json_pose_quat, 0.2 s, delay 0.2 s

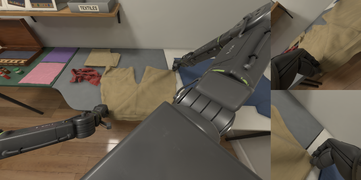R 329 -668 24, 4 -3 -100, 79 -61 5, 0, tips 14 28 104, 18 43 106, 3 39 106, -11 38 103, -24 40 91. L 363 -50 21, 3 -3 -100, -73 68 -5, 0, tips 12 -31 105, 19 -44 106, 3 -43 107, -11 -38 102, -23 -40 92. Base. Head -41 54. Camera 107 -50 535, 44 -38 -81, -66 -75 0
{"right": {"position": [0.329, -0.668, 0.024], "rotation": [0.021, 0.897, 0.442, 0.013], "gripper": 0.000, "thumb": [0.014, 0.028, 0.104], "index": [0.018, 0.043, 0.106], "middle": [0.003, 0.039, 0.106], "ring": [-0.011, 0.038, 0.103], "little": [-0.024, 0.040, 0.091]}, "left": {"position": [0.363, -0.050, 0.021], "rotation": [0.009, -0.401, 0.916, -0.023], "gripper": 0.000, "thumb": [0.012, -0.031, 0.105], "index": [0.019, -0.044, 0.106], "middle": [0.003, -0.043, 0.107], "ring": [-0.011, -0.038, 0.102], "little": [-0.023, -0.040, 0.092]}, "base": [0.000, 0.000, 0.000], "head": [-0.720, 0.950]}

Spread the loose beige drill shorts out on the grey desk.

{"right": {"gripper": 0.027, "thumb": [0.012, 0.014, 0.105], "index": [0.018, 0.064, 0.106], "middle": [0.003, 0.061, 0.106], "ring": [-0.012, 0.067, 0.104], "little": [-0.024, 0.065, 0.093]}, "left": {"position": [0.363, -0.049, 0.021], "rotation": [0.009, -0.402, 0.915, -0.022], "thumb": [0.017, -0.067, 0.085], "index": [0.015, -0.021, 0.094], "middle": [0.004, -0.029, 0.099], "ring": [-0.011, -0.039, 0.103], "little": [-0.023, -0.041, 0.092]}, "head": [-0.718, 0.950]}
